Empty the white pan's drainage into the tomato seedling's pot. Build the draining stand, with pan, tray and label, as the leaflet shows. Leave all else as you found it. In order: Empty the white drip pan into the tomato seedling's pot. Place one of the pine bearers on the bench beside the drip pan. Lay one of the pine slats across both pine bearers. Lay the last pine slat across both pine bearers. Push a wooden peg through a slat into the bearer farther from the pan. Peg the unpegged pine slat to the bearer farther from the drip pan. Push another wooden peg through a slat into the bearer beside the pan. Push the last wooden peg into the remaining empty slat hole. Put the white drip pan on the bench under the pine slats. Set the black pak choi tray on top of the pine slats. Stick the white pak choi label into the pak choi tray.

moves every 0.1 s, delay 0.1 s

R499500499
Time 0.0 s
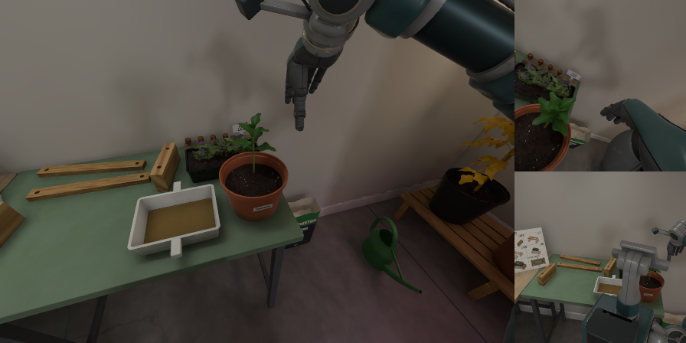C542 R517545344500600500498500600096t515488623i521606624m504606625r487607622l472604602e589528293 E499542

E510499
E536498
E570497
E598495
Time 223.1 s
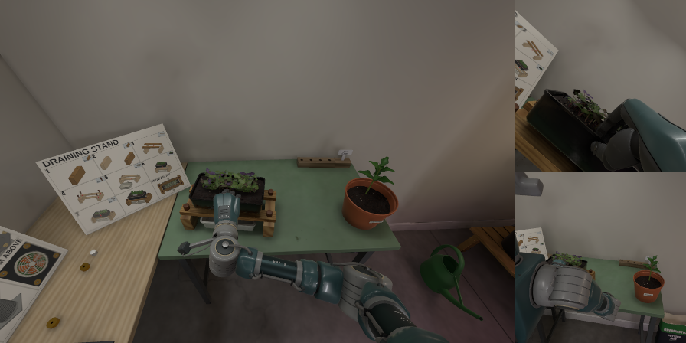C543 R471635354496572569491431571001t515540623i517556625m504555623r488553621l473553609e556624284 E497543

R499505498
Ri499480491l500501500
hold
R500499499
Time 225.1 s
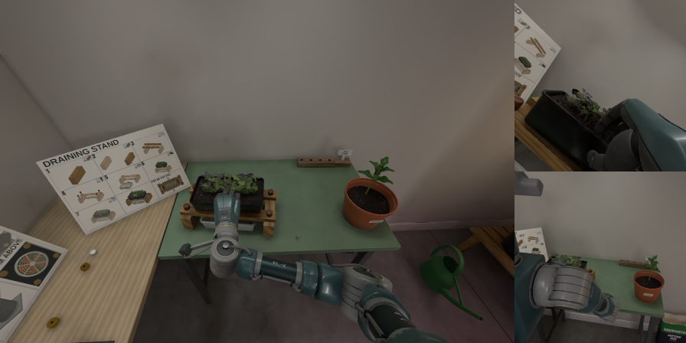C543 R471636354496572569490431572026t515526624i520567626m504567625r487567621l473570609e556625283 E497543

R499469500
R499462499
R499458499e497489515
R499461499e497488515
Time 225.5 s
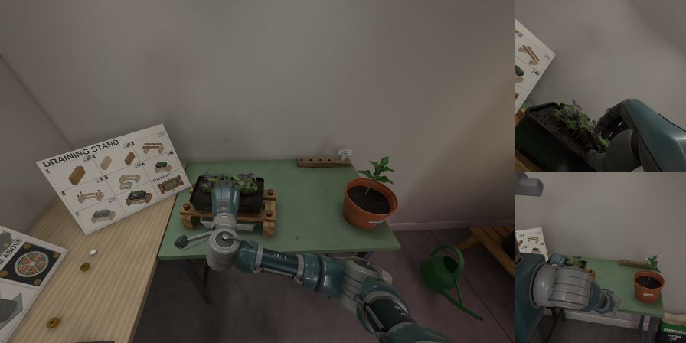C543 R471625355496572569490431572025t515527624i521566625m504567625r487567621l472570609e556622287 E497543

R499469500
R499481499
hold
hold
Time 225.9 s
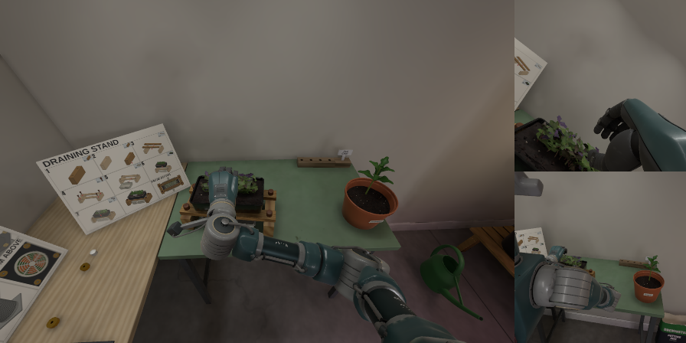C543 R471612354496572569490431572025t515527624i521566625m504567625r487567621l472570609e554618291 E497543

R499500499500500500500
hold
B501498501
B502492505
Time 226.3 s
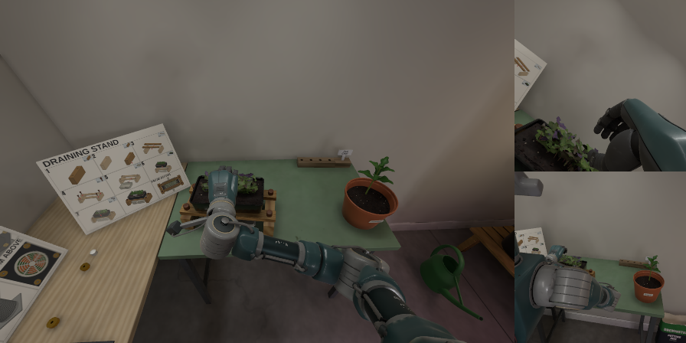C543 R471612354496572569490431572025t515527624i521566625m504567625r487567621l472570609e554618292 E497543

B505483511
B508474517
B511465521
B513458526
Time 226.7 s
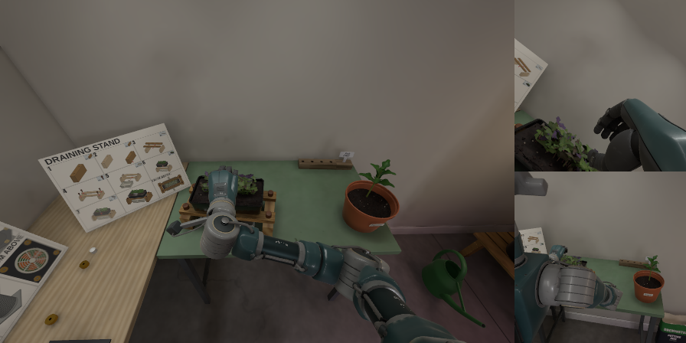C543 R471612355496572569490431572025t515527624i521566625m504567625r487567621l472570609e555618292 E497543

B515452530
R501499499 B516447533
B517444535
B518442536
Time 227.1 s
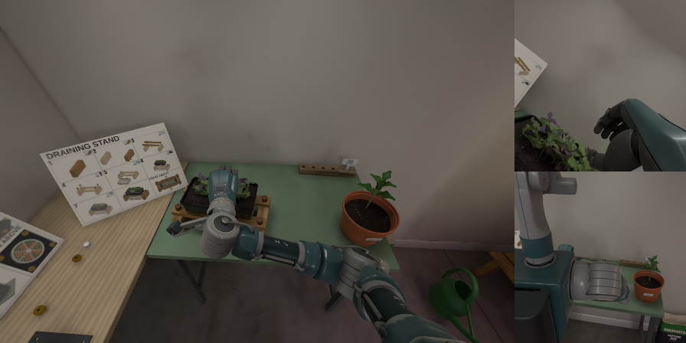C543 R471612355496572569490431572025t515527624i521566625m504567625r487567621l472570609e555618292 E497543

B519442537
B519443536
B518446535
B516449532
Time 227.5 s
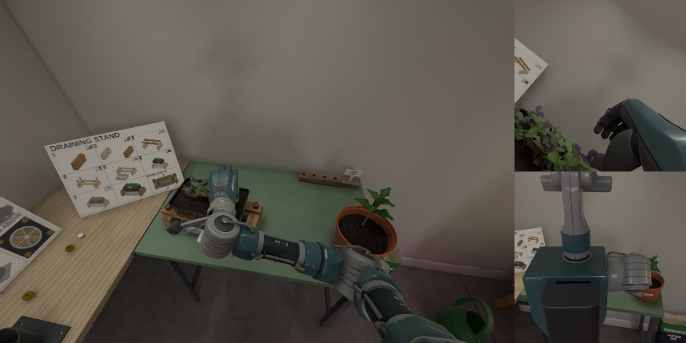C543 R471612355496572569490431572025t515527624i521566625m504567625r487567621l472570609e554618292 E497543

B514454529
B512461525
B510469520
B507477515
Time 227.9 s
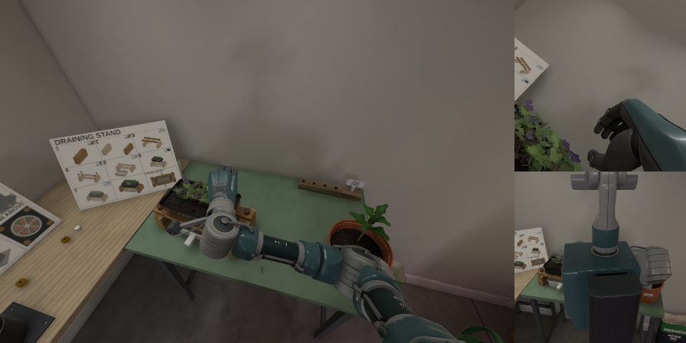C543 R470612354496572569490431572025t515527624i521566625m504567625r487567621l472570609e553618291 E497543

B504485509
hold
hold
hold
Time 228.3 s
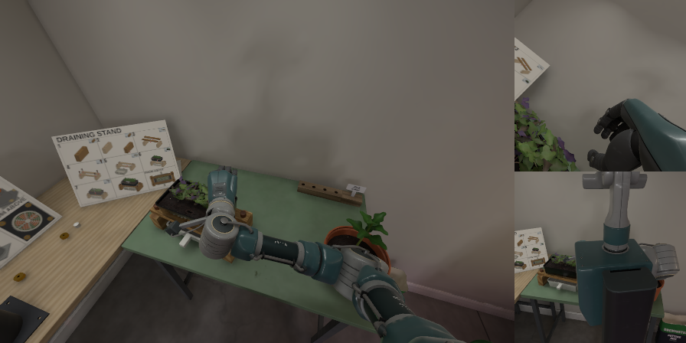C543 R470612354496572569490431572025t515527624i521566625m504567625r487567621l472570609e553618291 E497543

hold
hold
hold
hold
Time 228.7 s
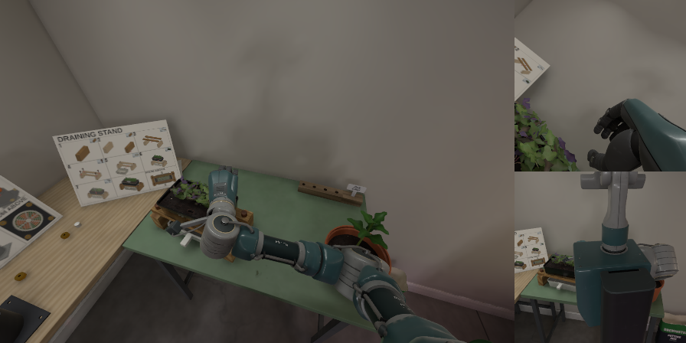C543 R471612354496572569490431572025t515527624i521566625m504567625r487567621l472570609e555618292 E497543

hold
R500500499
R509501502499501500500t500502500i500499500r500498500l500498500
R520503505497501500500t501510498i500495499m500498499
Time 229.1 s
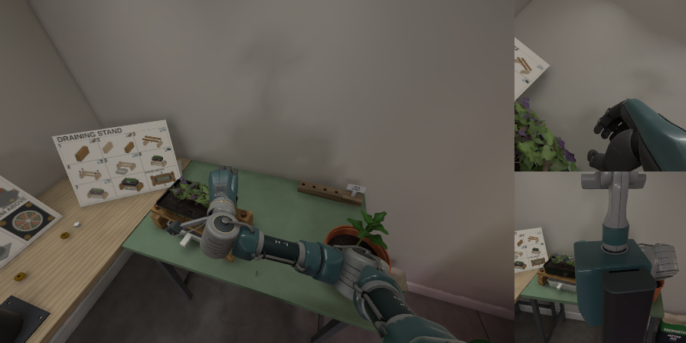C543 R471612354496572569490431572025t515527624i521566625m504567625r487567621l472570609e555618291 E497543

R534506509494502499500t500503500i500499500m500499500r500499500
R545509512492503499500t501509498i500495499m500497499e536491494
R552509514491504500500t499495501i500502501m500500501e541488493
R554509514490504500500e541486491
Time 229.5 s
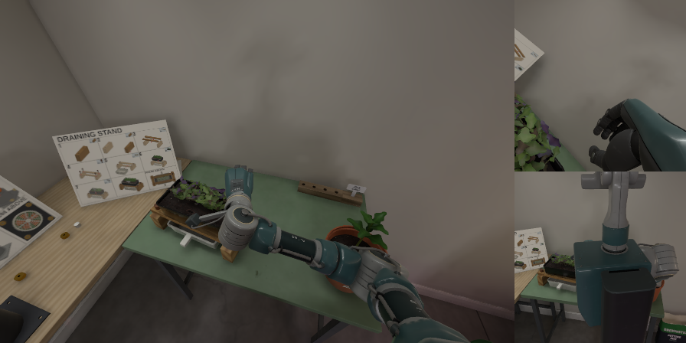C543 R484614358499577563492437577016t516533623i521563625m504565625r487566621l472568609e565617289 E497543

R553509514490504500500e539486489
R553510514491504500500e538484488
R553510515491504500500
R554509515491504500500
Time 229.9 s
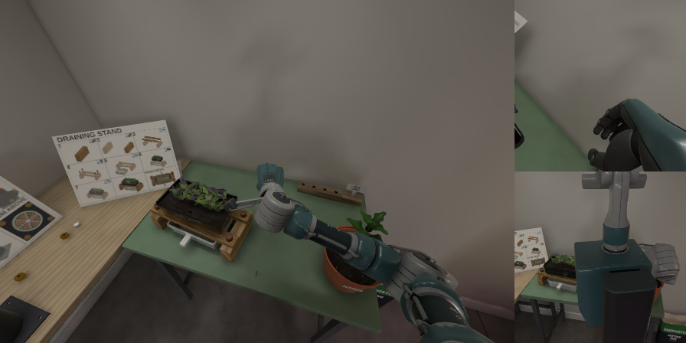C543 R506619364501585552496448585022t515528624i521565626m504566626r487566621l472568609e581611285 E497543

R554509515491504500500
R554510514491504500500e529479488
R554509514490504501500
R554509514491504501500
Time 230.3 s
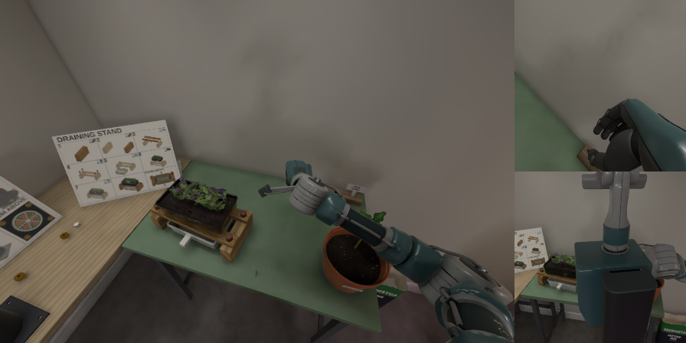C543 R528623370504591541501459591022t515528624i521565626m504566626r487566621l472568609e593604280 E497543

R554509514491504501500
R554510514491504501500
R554509515491504501500
R553510515491504501500e510484498
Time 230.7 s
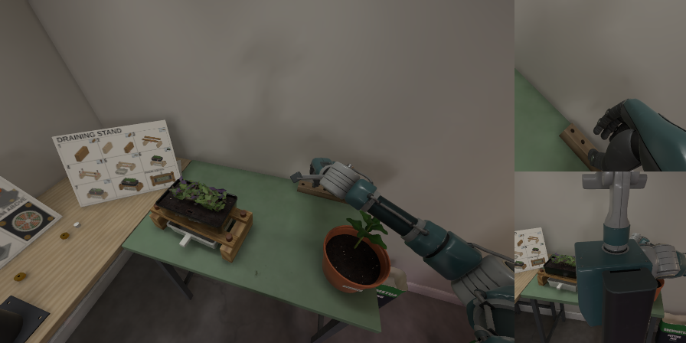C543 R551627376504596528507472596022t515528624i521565626m504566626r487566621l472568609e602596276 E497543

R553509515491504501500
R554509514491504501500
R554510513491504501500
R554510514491504502500
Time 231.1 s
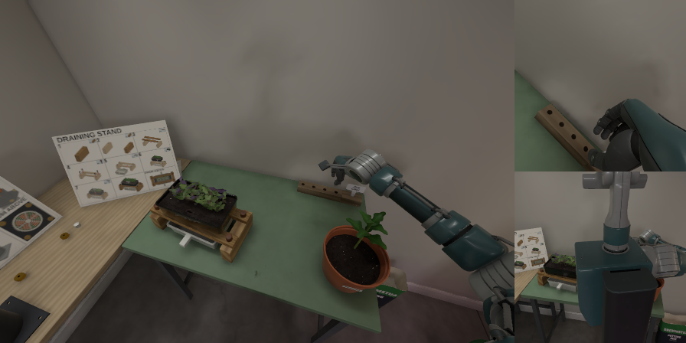C543 R573632382503599514513485598022t515528624i521565626m504566626r487566621l472568609e604591276 E497543

R552512513492504502500
R546515512493504501500
R530519507495503500500
R514520503
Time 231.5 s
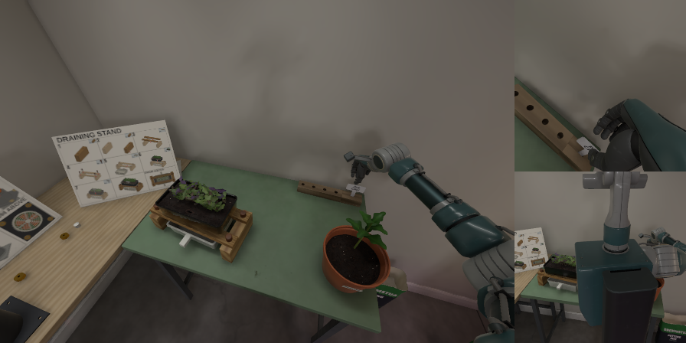C543 R594637388500600502518498598022t515528624i521565626m504566626r487566621l472568609e602589280 E497543

R503513499
R500504498500500500500
hold
R499499499
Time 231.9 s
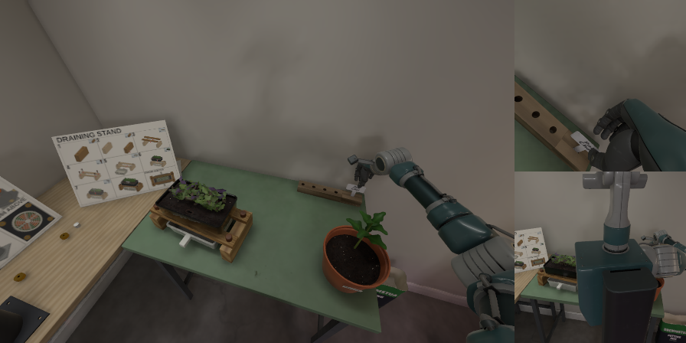C543 R598643389500600500519500598022t515528624i521565626m504566626r487566621l472568609e600590281 E497543

R498500500
R499503501
R500507502
R500511501
